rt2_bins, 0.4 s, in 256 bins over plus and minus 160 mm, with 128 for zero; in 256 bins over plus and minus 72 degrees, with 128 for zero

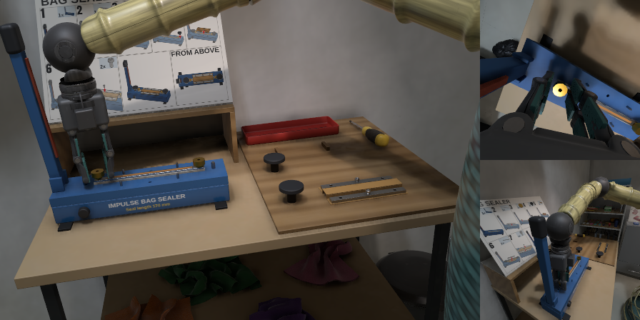R 856 57 94, 0 -1 -100, -42 -91 0, 33. Base. Camera 80 422 435, 66 -64 -40, -72 -69 -7

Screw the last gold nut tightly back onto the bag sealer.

0 128 128 128 128 129 204 180 128 128 128
